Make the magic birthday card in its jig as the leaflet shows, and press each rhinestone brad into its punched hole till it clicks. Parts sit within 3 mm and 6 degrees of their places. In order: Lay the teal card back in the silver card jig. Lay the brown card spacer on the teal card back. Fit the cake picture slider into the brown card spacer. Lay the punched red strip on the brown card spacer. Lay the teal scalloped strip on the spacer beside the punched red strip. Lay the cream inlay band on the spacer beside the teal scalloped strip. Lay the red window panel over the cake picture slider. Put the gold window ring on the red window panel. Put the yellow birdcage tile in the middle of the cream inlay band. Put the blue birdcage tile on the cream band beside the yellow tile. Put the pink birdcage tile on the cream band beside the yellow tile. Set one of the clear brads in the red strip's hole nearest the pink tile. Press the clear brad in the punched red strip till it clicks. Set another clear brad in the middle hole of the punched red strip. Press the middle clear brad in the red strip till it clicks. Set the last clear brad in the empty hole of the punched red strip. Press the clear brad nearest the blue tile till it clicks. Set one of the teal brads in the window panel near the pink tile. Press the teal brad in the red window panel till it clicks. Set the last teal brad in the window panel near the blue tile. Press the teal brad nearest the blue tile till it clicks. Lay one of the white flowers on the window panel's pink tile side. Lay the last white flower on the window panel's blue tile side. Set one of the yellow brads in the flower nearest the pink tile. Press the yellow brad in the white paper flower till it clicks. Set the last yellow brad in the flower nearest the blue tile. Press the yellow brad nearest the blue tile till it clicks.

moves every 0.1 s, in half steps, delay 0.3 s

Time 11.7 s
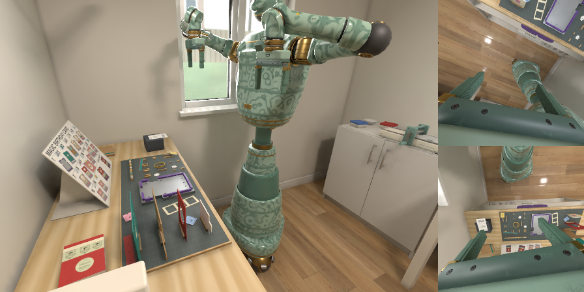C522 R469513534500600500557500417110e453466604 L544528441500600501443500582110e613489425

R500544500e496544500 L503544501e498544496
R500546500e493548499 L503546501e498548496
R500542500e493548499 L500544500e496546497
R500542500e493546499 L500544500e496546495
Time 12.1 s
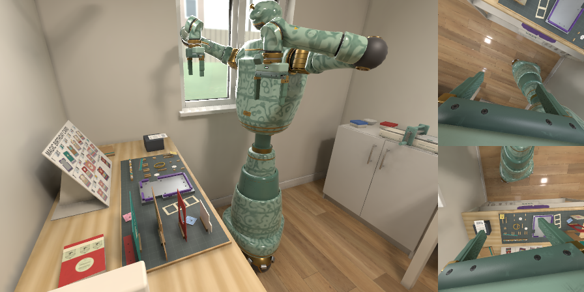C522 R469521534500600500557500417110e452473604 L543536441500600501443500582110e612496425

R501544502e493546499 L500544500e496546495
R501546502e493548499 L500544500e496546495
R500544500e492548497 L500544500e496546495
R500546500e490548498 L501546502e497548495
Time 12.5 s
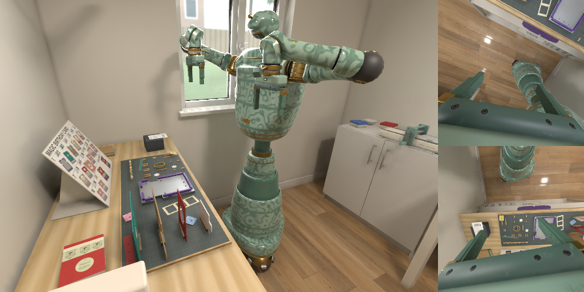C522 R469531534500600500556500417110e451483604 L544546441500600501443500582110e612506424

R502544499e490546498 L501544502e497546495
R503544501e490546498 L501544502e497546495
R501542502e490546498 L500542500e497546495
R500540500e490544498 L500542500e497544495
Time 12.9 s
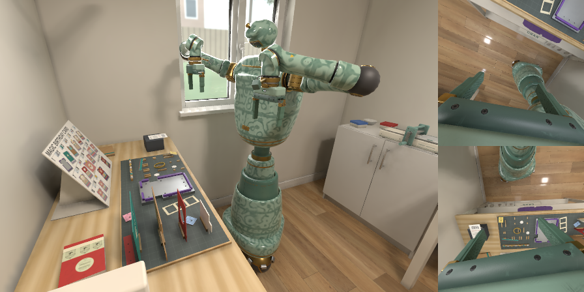C522 R469541534500600500556500417110e449493603 L543555441500600501443500582110e612516423

R500540500e490544498 L502540499e497544495
R501544502e489548496 L503544501e497548495
R501544502e488550497 L501544502e496550495
R501540502e489546496 L501540502e495546494
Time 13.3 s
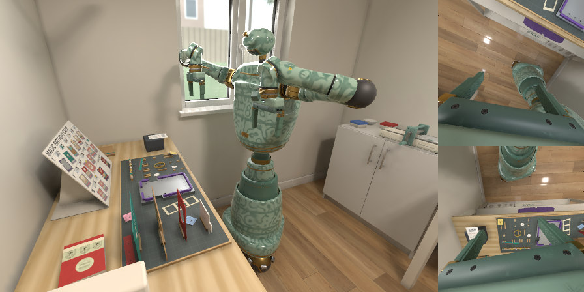C522 R469550534500600500557500417110e447502602 L543564441500600501443500582110e612525422

R503532501e489540496 L500532500e495542494
R503524501e492532497 L503524501e496534495
R500516500e495522498 L503516501e499526498
R501510502 L501510502
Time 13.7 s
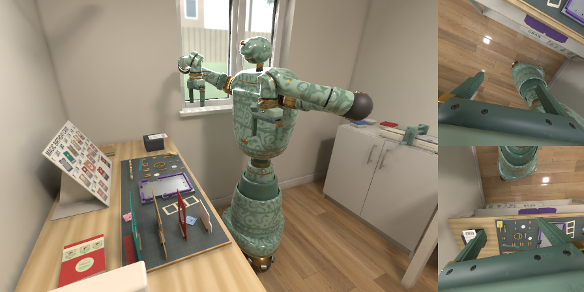C522 R469559534500600500556500417110e445512602 L544573441500600501443500582110e611535421

L501504502
hold
hold
hold
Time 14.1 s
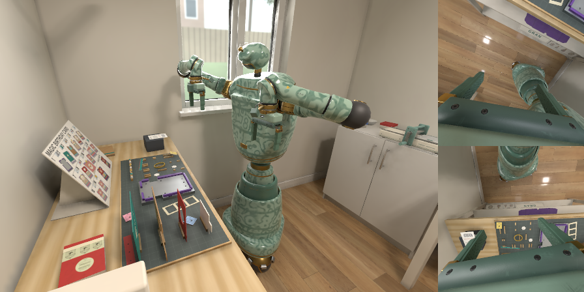C522 R469562534500600500556500417110e444517601 L544577441500600501443499582110e611541420

hold
B502502500
B505506500
B508511500
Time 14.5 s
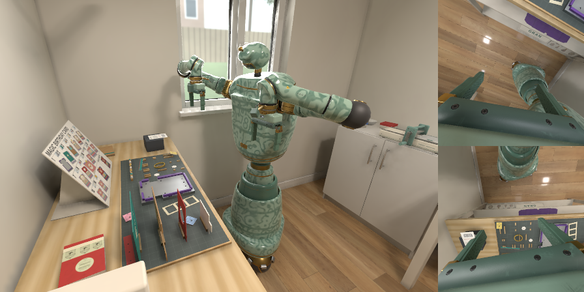C522 R469562534500600500557500417110e444517601 L544577441500600501443500582110e611541420

B510514500
B513518500
B516521499
B518525499
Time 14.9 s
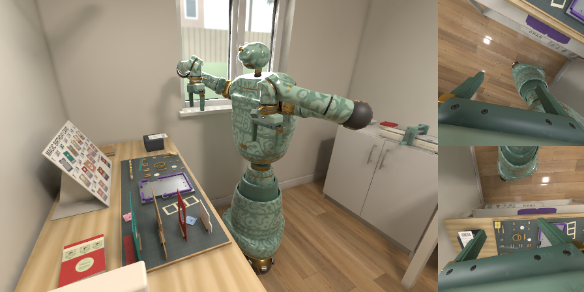C522 R469563530500600500557500418110e444517598 L544577438500600501443500582110e611541417

B520528500
B523531500
B525533500
B526535499
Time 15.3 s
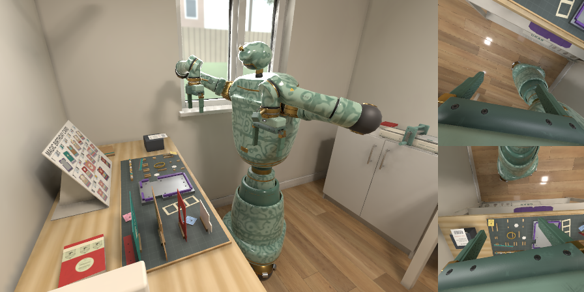C522 R468563519500600500556500417110e443517588 L543577426500600501443500582110e610541407

B528537499
B529539499
B529540500
B530540500
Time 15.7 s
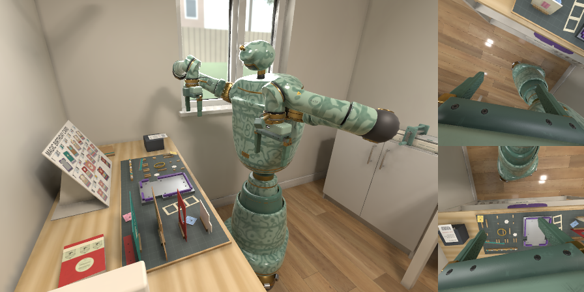C522 R468563501500600500556500417110e443517571 L542577408500600501443500582110e610541390

B530541500
B530541499
B530540499
B529539499
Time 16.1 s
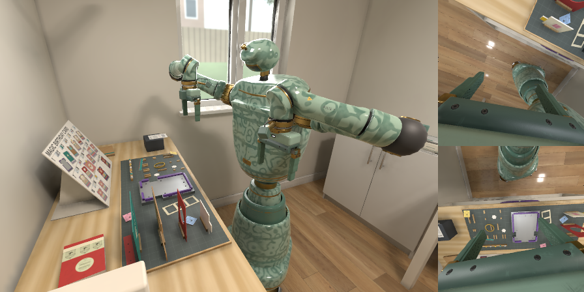C522 R467562480500600500556500417110e442517550 L542577388500600501443500582110e609541369

B527537500
B526535500
B525534500
B523531499
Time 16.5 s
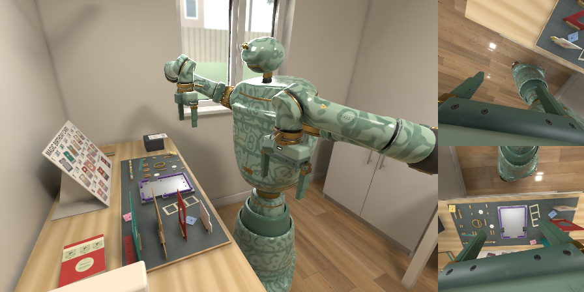C522 R467563460500600501556500417110e442517530 L541577367500600501443500582110e608541348

B521528499
B519525500
B516522500
B514519500
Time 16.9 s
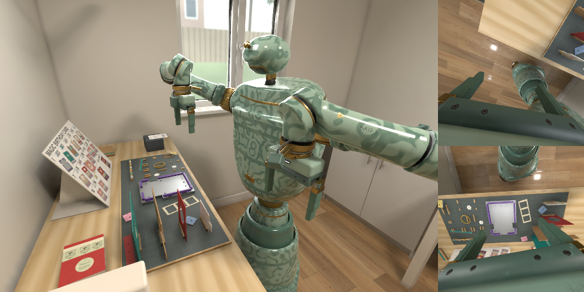C522 R466563441500600501556500417110e441517509 L540578348500600501443499582110e607541327

B511515500
B508511500
B505507500
hold
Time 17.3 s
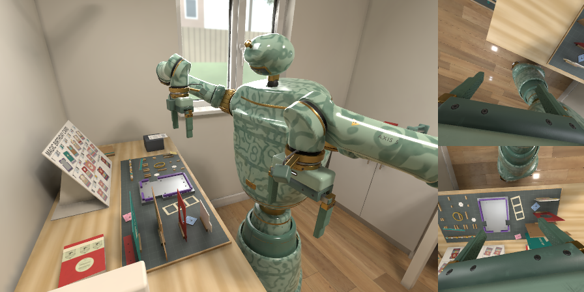C522 R466563432500600501556500417110e441517500 L540577339500600501443499582110e607541318

hold
hold
hold
hold
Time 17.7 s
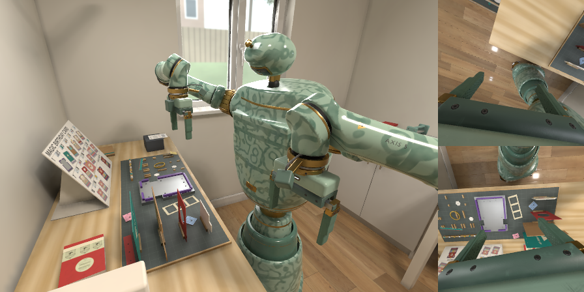C522 R466563429500600501556500417110e441517496 L540577336500600501443499582110e607541314

R497504490500508500500
R493510481499516498497
R488516466498524496500
R484520457498532496493
